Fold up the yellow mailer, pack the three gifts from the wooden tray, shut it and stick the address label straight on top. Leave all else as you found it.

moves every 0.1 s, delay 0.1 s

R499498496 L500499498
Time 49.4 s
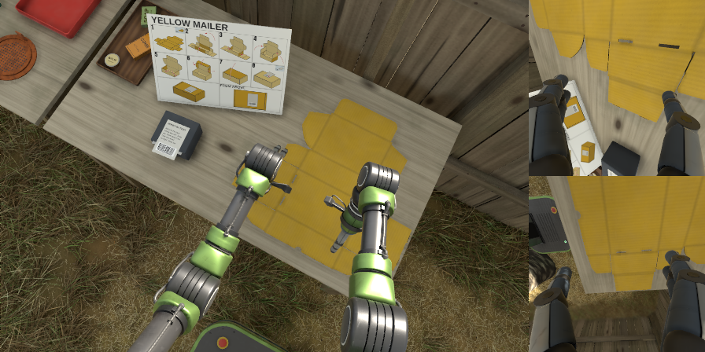C575 R563785294500600500546500589126t500425646i512574647m488574647e555695231 L512804335522588543460548422126t500575645i512426647m488426647e467745248

B504502500
B513508499
B524515497
B532521497
B536523497
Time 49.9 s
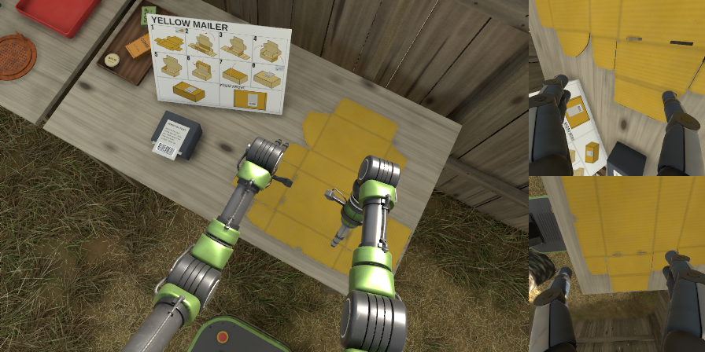C575 R563785302500600500546500589126t500425646i512574647m488574647e554696240 L513803344522588543459548422126t500575645i512426647m488426647e467745259

L498501503 B534522497
R499498498 B527517497
B515509499
hold
hold
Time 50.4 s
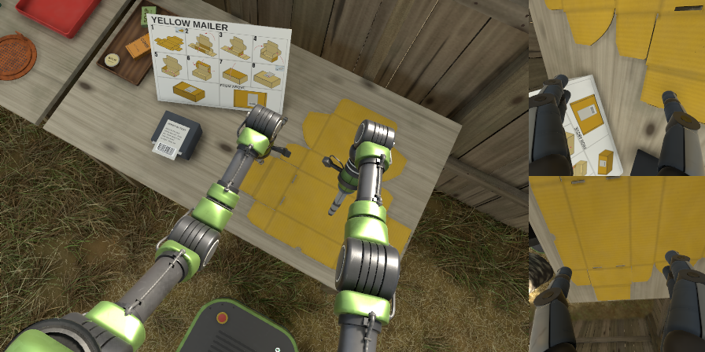C575 R563786319500600499547501588126t500425646i512574647m488574647e554694255 L512804360523588542459548422126t500575645i512426647m488426647e466746272

hold
hold
hold
hold
hold
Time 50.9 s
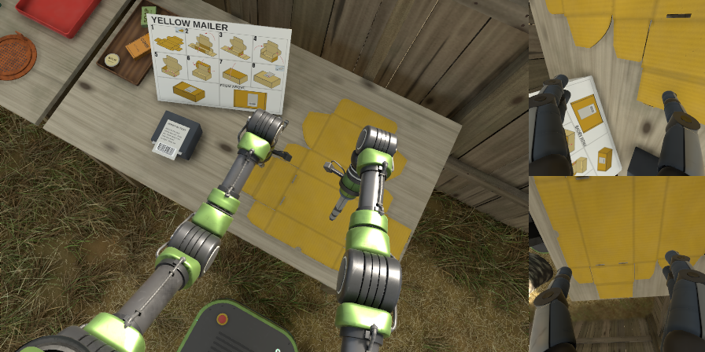C575 R563786316500600500547500588126t500425646i512574647m488574647e554696253 L513804358523588542459548423126t500575645i512426647m488426647e466745272

hold
hold
hold
hold
hold
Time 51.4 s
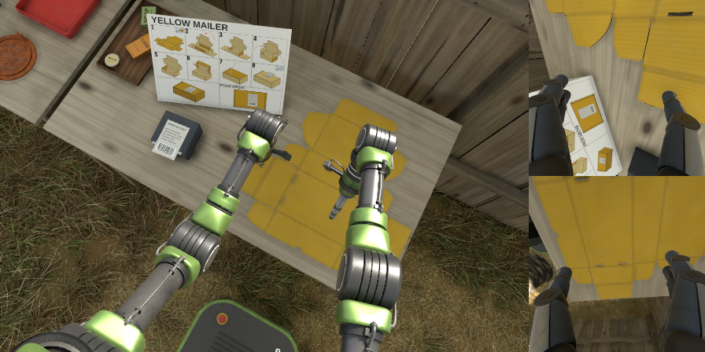C575 R563785316500600500547500588126t500425646i512574647m488574647e554695254 L512804358523588542459548423126t500575645i512426647m488426647e466745272

hold
R499498497
R499493496e500500499 L500493498e501492502
R499485496e500493499 L500486498e501485502
R499479495e500486499 L500479498e501478503
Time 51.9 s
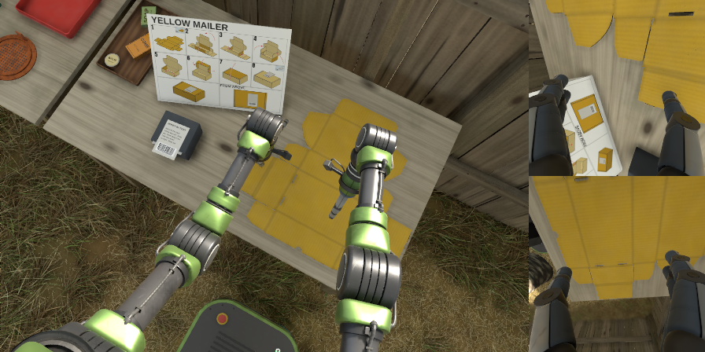C575 R563784317500600499547501588126t500425646i512574647m488574647e554694254 L512802359523588542459548422126t500575645i512426647m488426647e466744272

R499478495e500485498 L500479498e501476503
R499484495e500491498 L499484498e501481503
Re500498498
R500496496
L500498499
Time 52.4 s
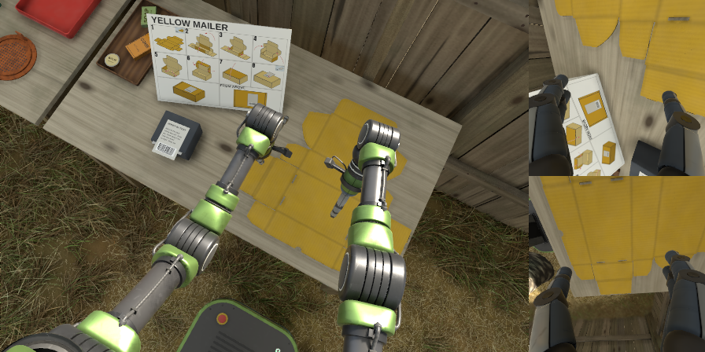C575 R563779316500600499547501588126t500425646i512574647m488574647e554689254 L512797358523588542459548423126t500575645i512426647m488426647e466738272

hold
hold
hold
hold
R503503499503499499500
R512514504507496497500
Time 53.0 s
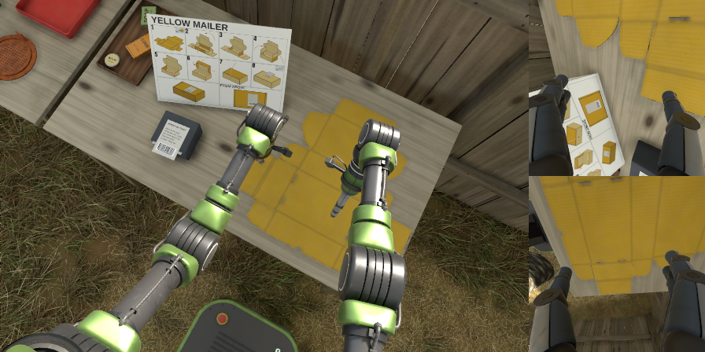C575 R563779316500600500547500588126t500425646i512574647m488574647e554689253 L512797359523588542459548422126t500575645i512426647m488426647e466738272

R523528510513491495500
R534540515518487492500e505549482
R543546516522482489500e506556477
R546545515523479486500e505560473
R545540511522478485500e503557470
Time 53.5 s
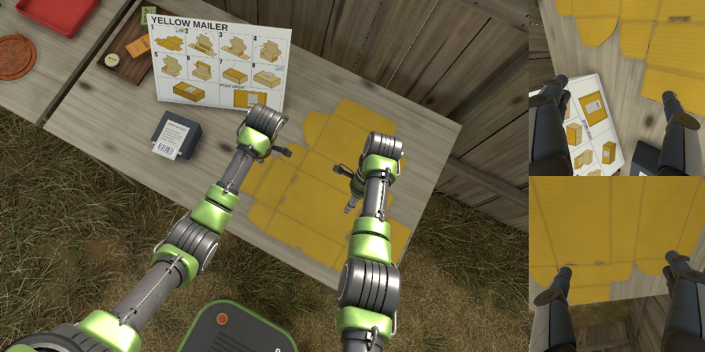C575 R574792323507598520532479592126t500425646i512574647m488574647e555702249 L512797359523588542459548422126t500575645i512426647m488426647e466738272

R538531506519480486500e502549471
R529521502514484488500e501536477
R517512500509489492500
hold
hold
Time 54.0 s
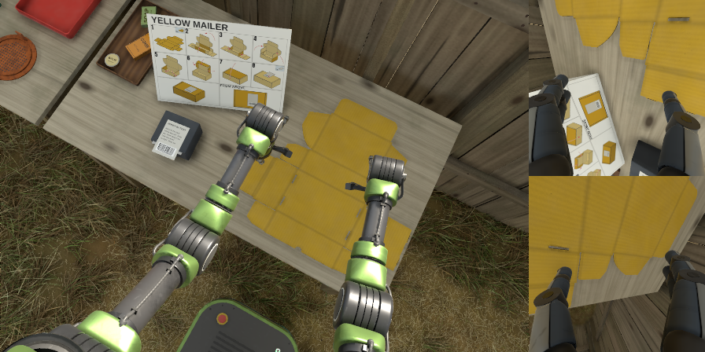C575 R588803327514589543505456590126t500425646i512574647m488574647e556723238 L512797358523588542459548423126t500575645i512426647m488426647e466738272

hold
hold
hold
hold
R509506491503490493500t500503500i500497500m500497500 L502506499506510501500t500497500i500504500m500504500
R518513485506479487500t500512500i500489500m500489500 L504513499511519502500t500488500i500512500m500512500
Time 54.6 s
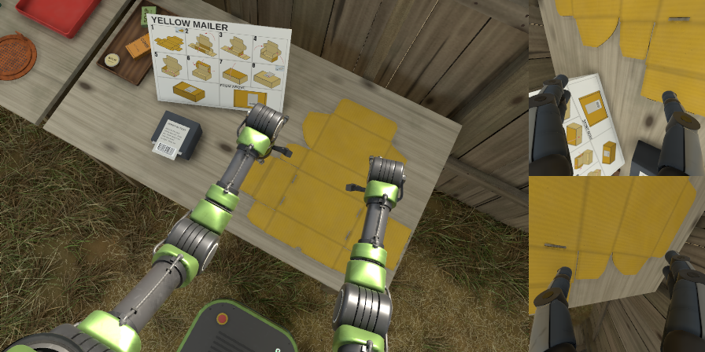C575 R588803327515589544504455589126t500425646i512574647m488574647e556723237 L512797359523588542459548423126t500575645i512426647m488426647e466738272

R526519478508471481500i500488500m500488500 L505519499516527503500t500488500i500512500m500512500
R528519477509468478500t500511499i500489499m500489499 L505519499518530505500t500489500i500511500m500511500
R528519475509467476500t500511499i500490499m500490499 L505520498519531506500t500489500i500511500m500511500
R527518475509467473500t500511500i500489500m500489500 L506519499519532508500t500489500i500511500m500511500
R527516474509466471500t500505500i500499500m500499500 L506520499520532510500t500489500i500511500m500511500
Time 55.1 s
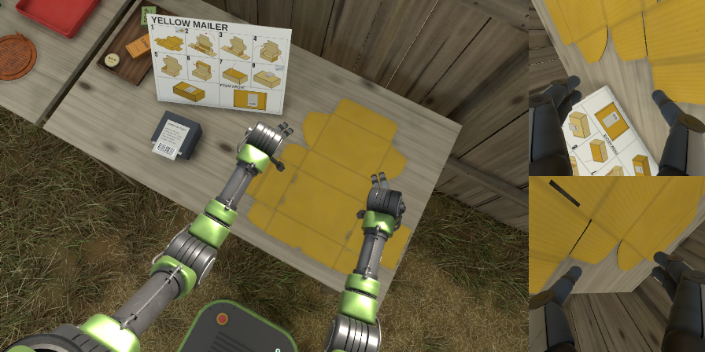C575 R598810320516579559458451576097t500442645i512557646m488557646e554741221 L515804359535579550433558455097t500558646i512444647m488444647e464744265

R524514475508468470500t500508501i500493501m500493501 L506519500521533511500t500489500i500511500m500511500
R517510481506477478500t500503500i500496500m500496500 L505519499522533513500t500489500i500510500m500510500
R509505488503487487500t500504500 L505517499523533514500t500494500i500505500m500505500
R503501495i500499500m500499500 L506517498523533516500t500499500
Rt500512499i500492500m500492500 L506516498523531516500t500496500i500504500m500504500
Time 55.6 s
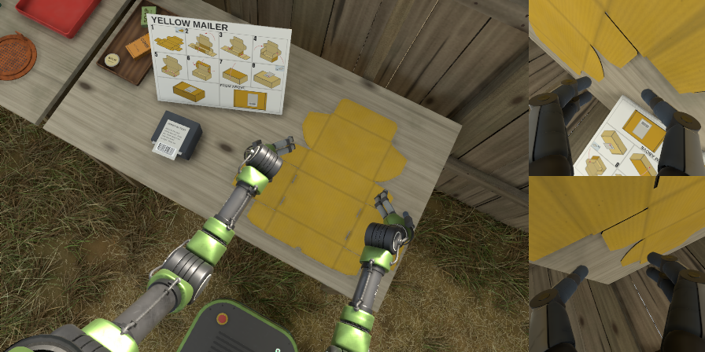C575 R606815313516568571422464552083t500450646i512550647m488550647e551752204 L517812359546571553414551507070t500544646i512457647m488457647e462750257

Rt500501500i500498500m500498500 L504511498517523512500t500486498i500511499m500511499
Rt500507500i500494500m500494500 Lt500496500i500503500m500503500
Rt500495500i500502500m500502500 Lt500502500i500499500m500499500
L500500498
Lt500504500i500497500m500497500
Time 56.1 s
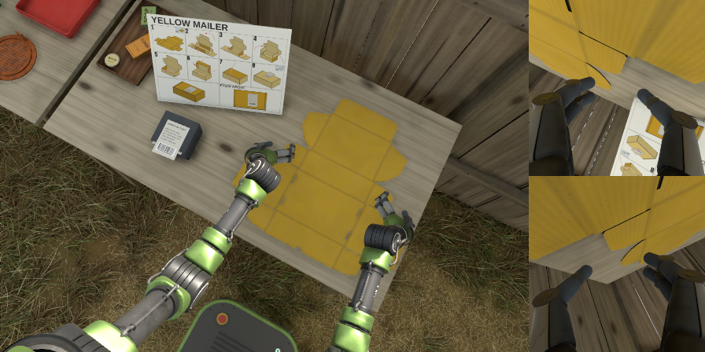C575 R606815313516568571422465551074t500455646i512546647m488546647e550752203 L519815359550568553414535537061t500539646i512461647m488461647e460752252

hold
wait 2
R500498498
R499498498 L499498499
R499498498
hold
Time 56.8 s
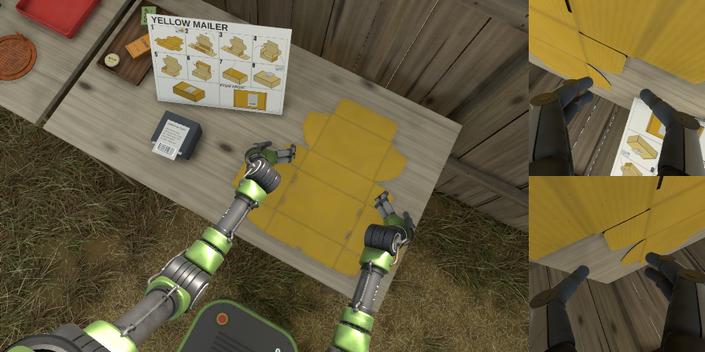C575 R606815312516568571422465551079t500452645i512547647m488547647e550753203 L519815359550568553414535537065t500542646i512459647m488459647e460752252

hold
L499499499
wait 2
R499508497 L498508497
R497516494 L497516495
R497519493 L497519494
R497516494 L497515494
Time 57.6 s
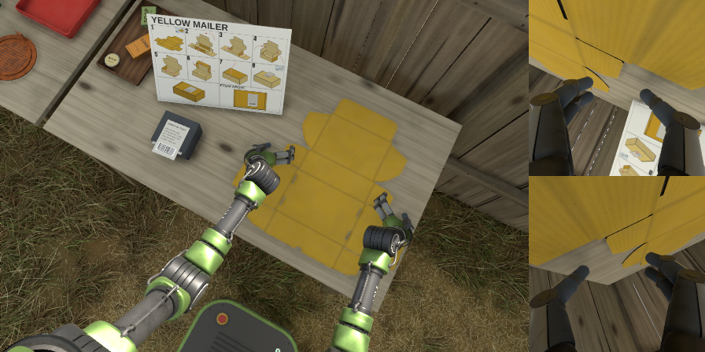C575 R606818311516568571422465551079t500452645i512547647m488547647e550753203 L518818358550568553414535536065t500542646i512459647m488459647e460752252

R496509493 L497509493
R494504490 L495504489
R489502479 L489502479
R483501469 L483502469
R480501461 L479502462t500502500
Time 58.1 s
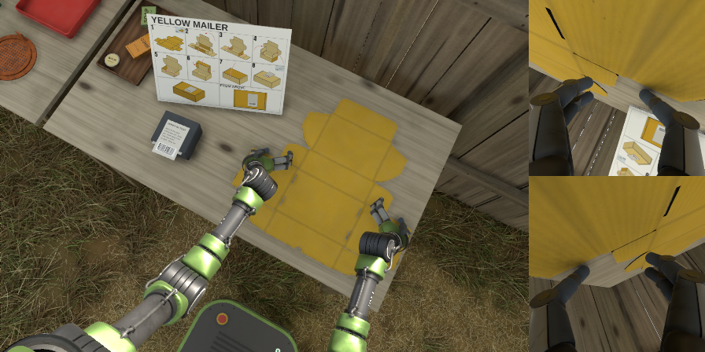C575 R603821308517568572421465551078t500452645i512547647m488547647e549754200 L516821354550568554414535537064t500541645i512459647m488459647e458754249

R478501458 L477502458
R477501457 L476502456
R476501456t500498501 L475502455t500503500
R475501455 L475502455
R475501454t500497500 L475502454t500504500
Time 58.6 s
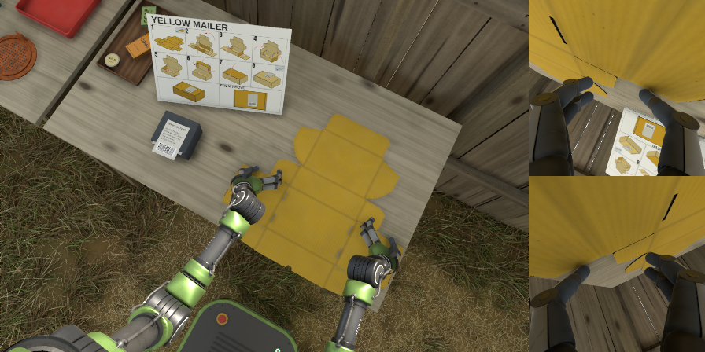C575 R594821290517568572421466551078t500453646i512547647m488547647e540761179 L507821336550568554414535537064t500540645i512459647m488459647e446761230

R475502455 L475502455
R477502457 L476502457
R479501461 L479502461t500504500
R482501466t500496500 L482502466t500505500
R487501476 L487502476
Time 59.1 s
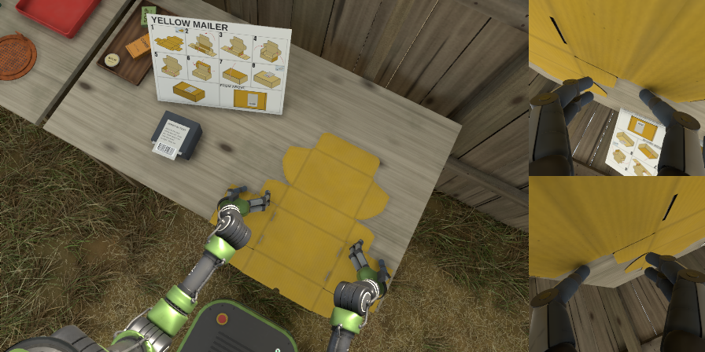C575 R585821274517568572421466551078t500452646i512547647m488547647e534763163 L498821321550568554414535537065t500541645i512459647m488459647e436763215

hold
hold
Lt500505501
L498502498
Rt500496499
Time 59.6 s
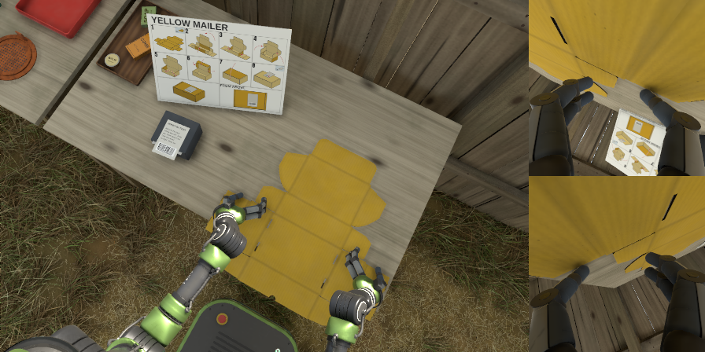C575 R584820271517568572421465551079t500452646i512547647m488547647e532763159 L497821318550568554414535537065t500542646i512459647m488459647e434763212

R500501498 L498501499
R500495500 L501495504
R499489501 L504488509499500498500t500505500
R487486498496501500500 L508484514499499491500
R472487494492500499500t500501501 L511484515499499481500t500499500
R455491487487500499500t500503501 L513488514499501472500t500497500
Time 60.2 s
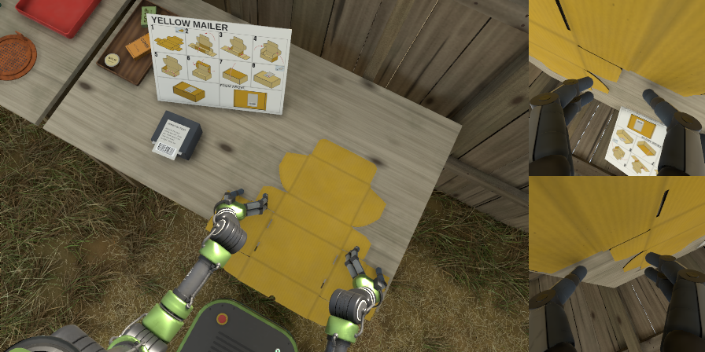C575 R581817270517570569422467553082t500448645i512547647m488547647e532763159 L499817321555564553417542536070t500546646i512459647m488459647e435763214

R442495482484499499500 L514490514498504467500t500496500
R433498478481499499500t500502500 L514492514498508467500
R429500475480498498500 L514493514499512470500
R428503474480497498500 L514495514499516475500
R429505473481497499500 L513496513499518480500
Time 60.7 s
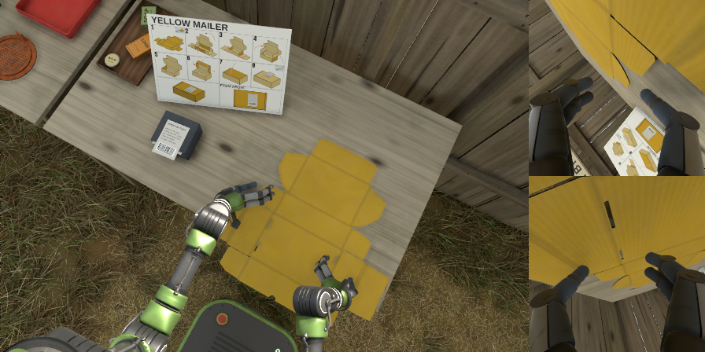C575 R558817263518583552420481557079t500451646i512547647m488547647e534763157 L505814326580539545442571541066t500542646i512459647m488459647e436763216

R435507475482497499500 L512497511496521485500
R444509477484497499500 L512497510493523488500
R461512482 L513497508490524491500
R478515487 L513497507488524493500
R491516492 L514497505488523494500
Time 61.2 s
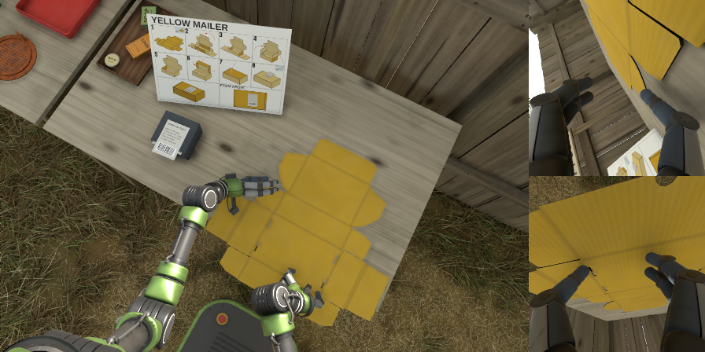C575 R536820254519592535418495557079t500451646i512547647m488547647e535763161 L511814330596525516471583547066t500542646i512459647m488459647e441761230

R497514496 L515497504488520495500
R499511498 L516497502487516496500
R499509498 L517497501486512497500
L519496500486509496500
R500504499 L521496499487506496500
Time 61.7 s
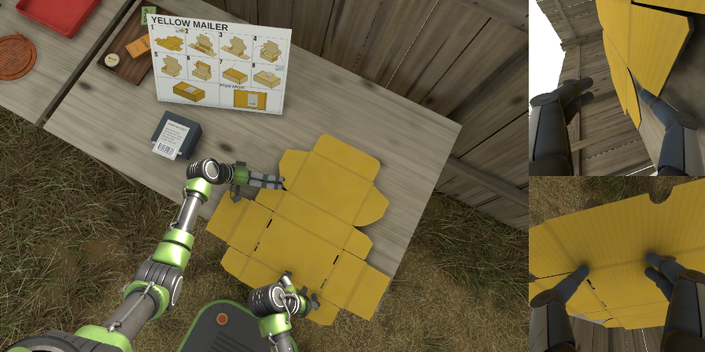C575 R534825252518592534418495557079t500451646i512547647m488547647e535763161 L517813331598518489487592536066t500542646i512459647m488459647e445755251

L522496499490505496500
L523497498492504497500
R500500499 L523497498496503499500
R500499499 L522497498498503501500
R500494499501500499500 L516497499
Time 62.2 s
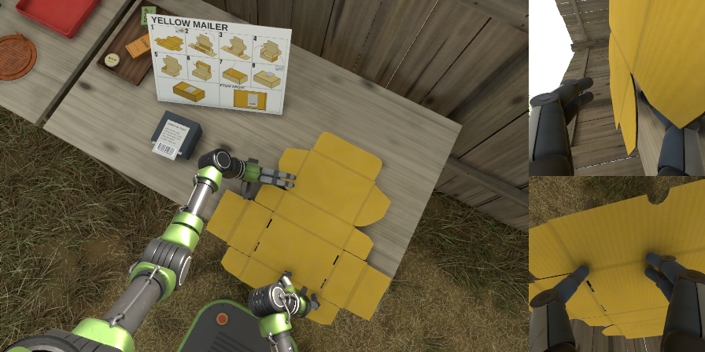C575 R534826252518592534418495557079t500451646i512547647m488547647e535763161 L526812331597512481493597525066t500542646i512459647m488459647e450749263

R501488501504500499500
R505482509506500497500
R510479518509500495500
R516481531510500494500 Lt500500499
R521486539511500494500
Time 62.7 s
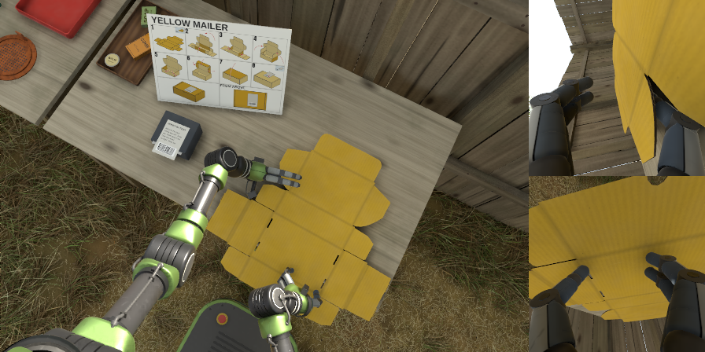C575 R536821256521589540418494556079t500451646i512548647m488547647e535763161 L529812331597513480492597525066t500542646i512459647m488459647e453747265

R523494541510500495500
R521502537508500495500 Lt500499500
R515510526
R509515516
R504517506
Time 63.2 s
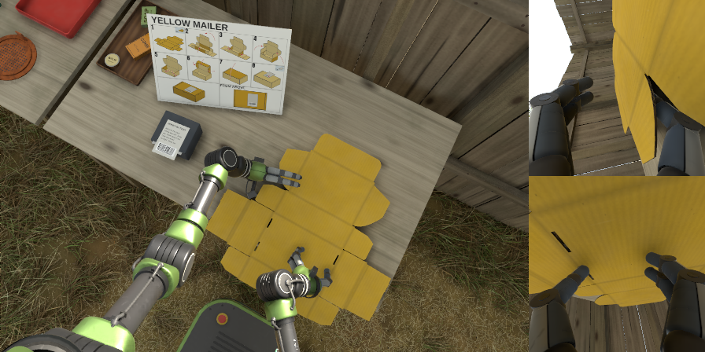C575 R544820271526583549417493556079t500451646i512548647m488547647e533763168 L529812331597513480492597525066t500542645i512459647m488459647e453747265

R502516502
R501513499
Lt500497500
hold
hold
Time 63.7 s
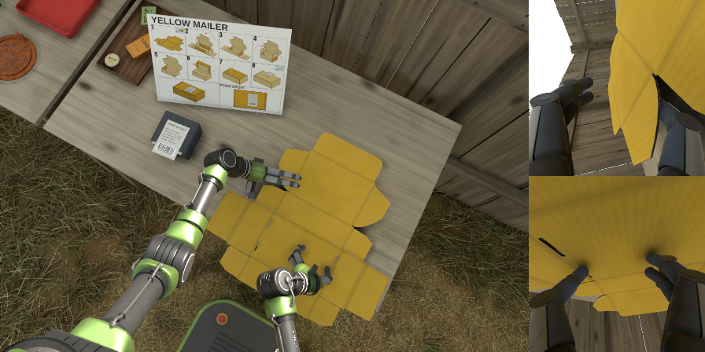C575 R545823272527582550417493556080t500451645i512548646m488547647e532762171 L529812331597513480493596525068t500545645i512459647m488459647e453747265

L498495497504504497500t500495500
L496489494508508494500
Rt500501501 L492483490512513490500t500494500
L489479487514516488500
R501509499500500501500 L486476482515517487500t500494500
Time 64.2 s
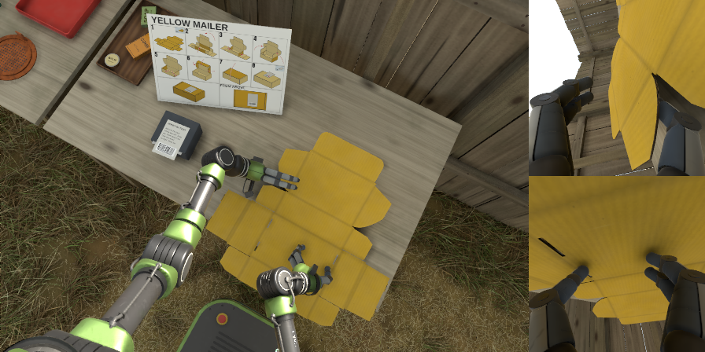C575 R545823272527582550417494556080t500451645i512548646m488547647e532762171 L527807328595507470504593536067t500543646i512459647m488459647e451747265

L484474477515517487500
L482475470513516489500
L481478465509515491500
L481485461504512495500
L483492459499508499500
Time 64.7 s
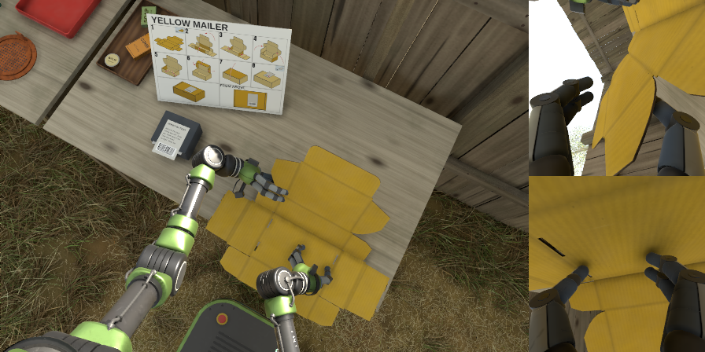C575 R545823272527582550417494556080t500451645i512548646m488547647e532762171 L521798318588501452525585547065t500541646i512459647m488459647e448751260

Ri500500502 L485500459497504504500
Rt500502501 L487506461496501506500
L490511465497498507500
L492515470499496506500t500500499
R501510499 L494516475501496505500t500501500
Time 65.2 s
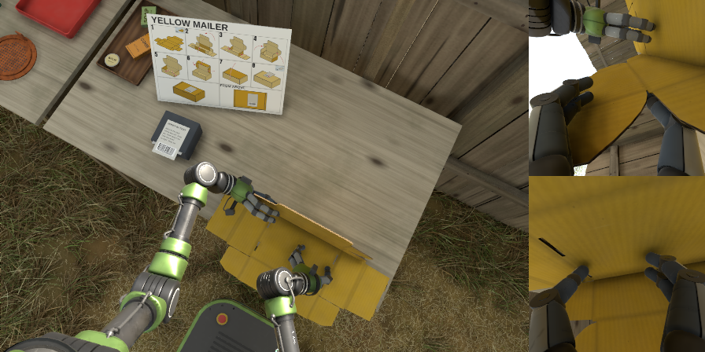C575 R545823272527582550417493556080t500451646i512548647m488547647e532762171 L515799303586504449522587545062t500538645i512459647m488459647e444758245

L494517479502498503500t500503500
L495516483502500502500t500504500
L496516486t500506501m500502500
L497515489499502502500t500507501
L498512493498503502500t500509501m500505500
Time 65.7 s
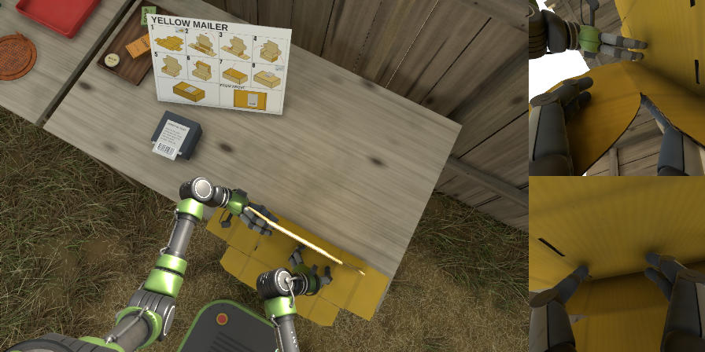C575 R545823272527582551417493556080t500451646i512547647m488547647e532762171 L512804296587509451519585549061t500536645i512459647m488455647e441761235

Rt500503501 L500507499503508500500t500510500
Ri500501500 L501502506510513497500t500511500m500506500
R501509499t500503500 L502500515516516495500t500512500m500507500
L501500523520517495500t500510500m500506500
R501508499498501502500 L498503529519515499500t500508500m500504500
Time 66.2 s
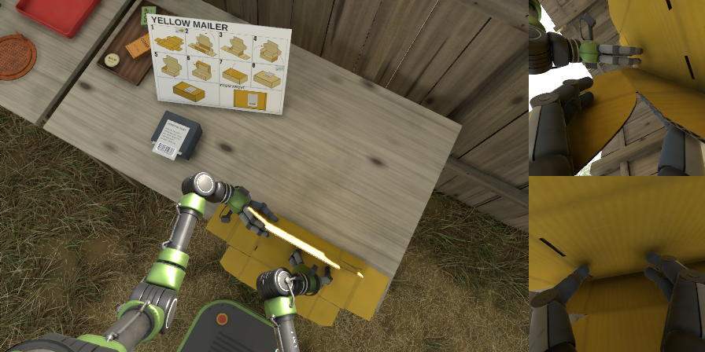C575 R545823272527582550417494556080t500451645i512548646m488547647e532762171 L512805298579514440531576557068t500546645i512459647m488461647e443759242

R501507499497501503500 L495506534516512504500t500504500m500502500
R501506500495501504500 L490509535510507509500t500497500i500502500
R501506500494500505500i500499501 L487510534503504514500t500488499i500506499m500505499
R501505500493500505500 L485509529495501518500t500481499i500511499m500510499
R501505500493500505500t500502501 L484505522487498520500t500482498i500512498m500511498
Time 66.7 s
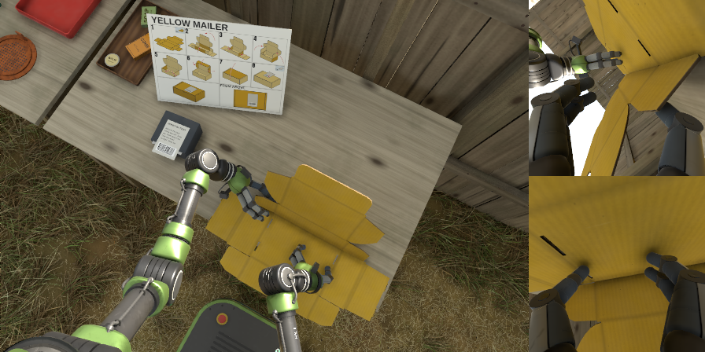C575 R545823272525585546418494556079t500452645i512548646m488547647e532762172 L508809310570528434531571563063t500543645i512462646m488465646e446754254

R501505500493500505500 L485498509477496522500t500502501i500495501m500492501
R501505500493500505500i500499501 L488492496469494523500t500509501i500491501
R501506500493500505500 L493489485466492522500t500511501
R501506500493500505500 L499490479466491521500t500507500
R501506500493500505500i500499500 L507490477470491517500
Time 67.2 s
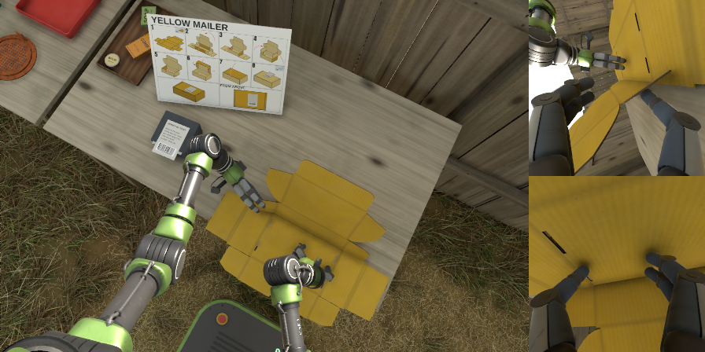C575 R545823273520591537418495557080t500451646i512548647m488547647e532762177 L503807312567524429503594534066t500544646i512460647m488460647e448748266

R501506500493500505500 L515490478475492512500
R501506500494501504500 L524489480483494504500t500499500
R501506499494501504500t500502500 L531490483492495497500
R501506499494500505500 L535494487501495492500t500497501
R501506499493500505500 L537498491509494490500t500496501
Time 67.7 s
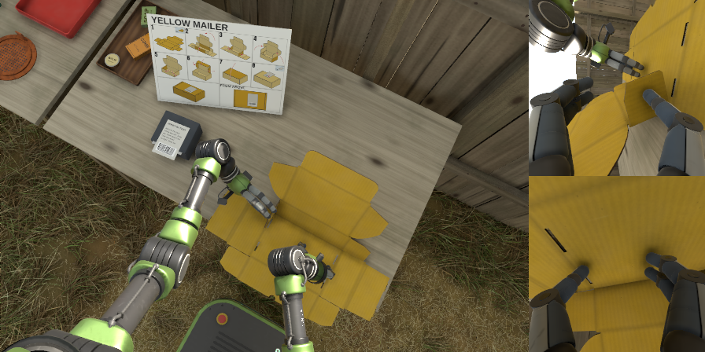C575 R545823273515595528419496558080t500451645i512548646m488547647e532761183 L512803304572511432493599508069t500546646i512460647m488459647e450749263

R501506500493500505500 L536504496515494490500t500496500
R500505500493500504500i500498501 L534509499518494492500t500497500
R500505499493500504500 L528511502519494495500
R500505499494500504500 L522511503517494497500t500499500
R500505499495500503500 L513508502512495499500
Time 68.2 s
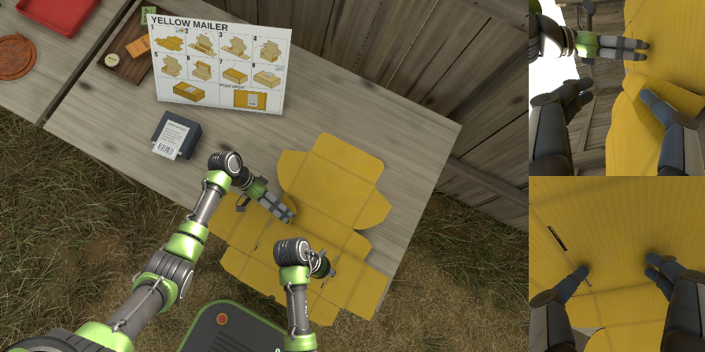C575 R546824274510598519419497558080t500451645i512548647m488547647e532760188 L525806304578518441501595530065t500541646i512460647m488459647e452753255

R500505498
hold
L501501499t500501500
L501500499
Rt500503501
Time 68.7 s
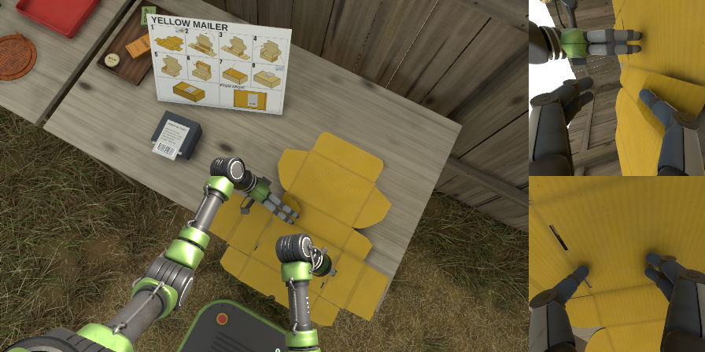C575 R546824274508598516419497558080t500451645i512548647m488547647e532759189 L527807304580521444500594535064t500541646i512460647m488459647e451754252

Lt500502499
hold
L501501499
R500506498500500501500t500502500i500498500 L502501499t500502500
hold
L501500499
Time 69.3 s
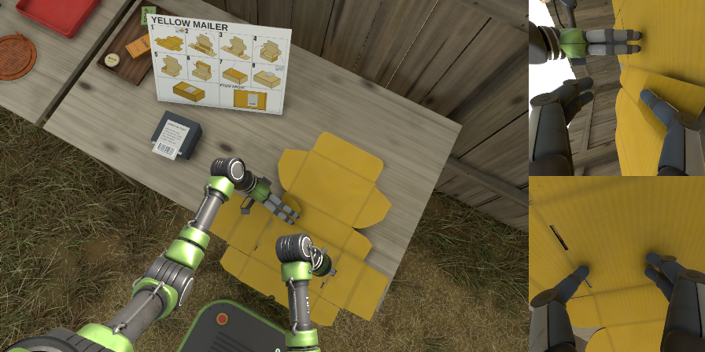C575 R546824274508598516419497558079t500451646i512548647m488547647e532759189 L527808304580521444500594535065t500542645i512460647m488459647e451754252

hold
hold
R500505498498500501500 L494493493507499498500
R500505498496500502500 L488486486514499496500t500501501
R500505498495500503500i500497501 L482481478517498496500
R500505498495500503500 L480481472515497498500
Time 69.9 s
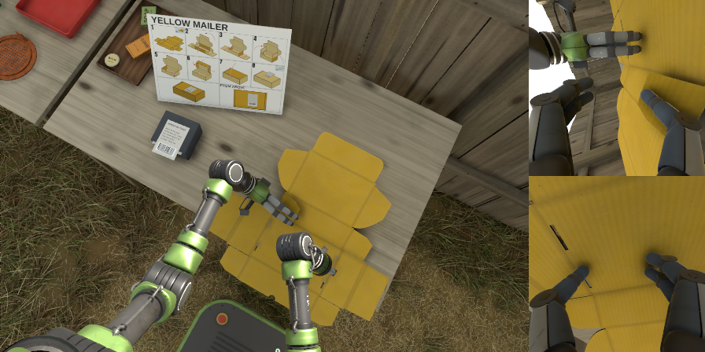C575 R546824274507599514419498558080t500451645i512548646m488547647e532759191 L525806302581524447502590543067t500543645i512460647m488459647e447758243

R500505498495500503500 L478485466506494501500
R500505498496500503500 L477491460496492505500t500499500
R500505498497500502500 L475497454486490508500
R500505498497500502500 L474501450479488511500
L473505446474485514500
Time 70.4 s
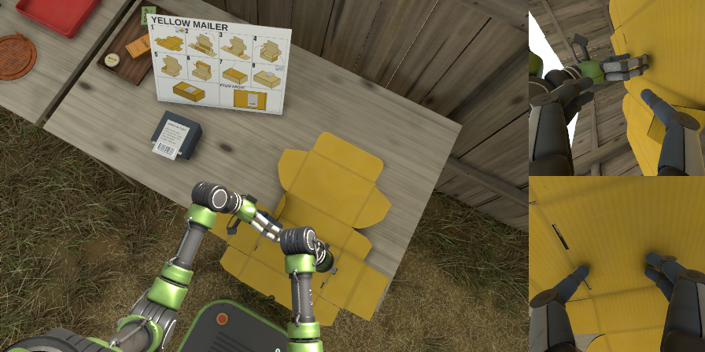C575 R546824274504600508419498558080t500451645i512548647m488547647e533758194 L517801289584529454495588546066t500543646i512460647m488459647e441762226

L472509444470482517500
L471512443467479520500
R499506497 L470515443465476521500
L471519446467473522500
R499507497 L472524450471471521500
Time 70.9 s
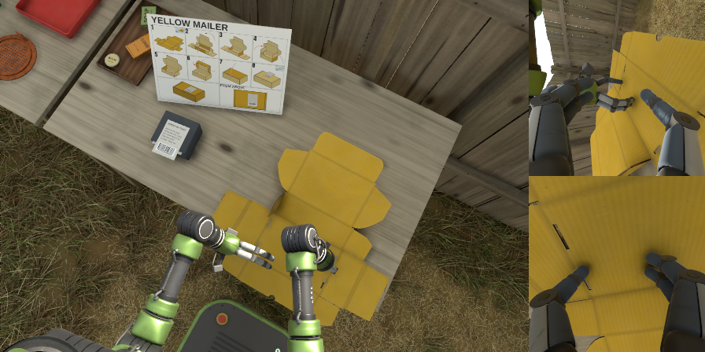C575 R546824274503600507419498559080t500451645i512548647m488547647e533757195 L505805266588533466464593497066t500543646i512460647m488459647e432762202

R499508497i500497501 L477530460480471517500
R500509497 L482536470490471511500
R500510497 L490537486501471503500
R500512497 L497535499509471497500
L502523511513472490500
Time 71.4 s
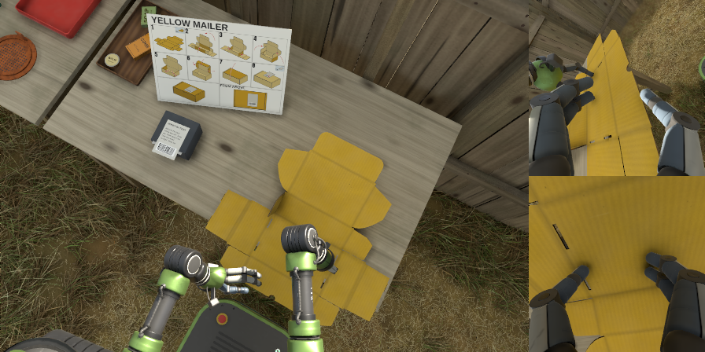C575 R546824274503600507419498559080t500451645i512548647m488547647e533757196 L497818253590543495458583463066t500543646i512460647m488459647e424756184

R500513497i500497501 L503510518514472486500
L501496517509472484500
Rt500503501 L497486513502473484500
L496479509496475484500
L496475508493478484500
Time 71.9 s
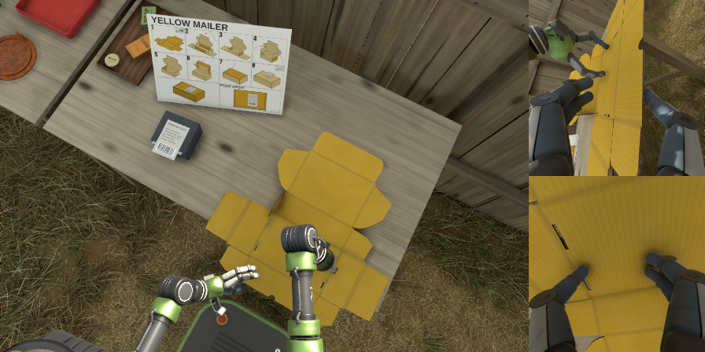C575 R546824274503600507419498559080t500451645i512547646m488547647e533757196 L497820259591525534489592462066t500543646i512460647m488459647e421752174

L498472511493480484500
L501471514495482485500t500496500
Rt500504501 L504473518497484487500
R500513496 L508475522499486488500t500492499
L511480525502488490500t500491499
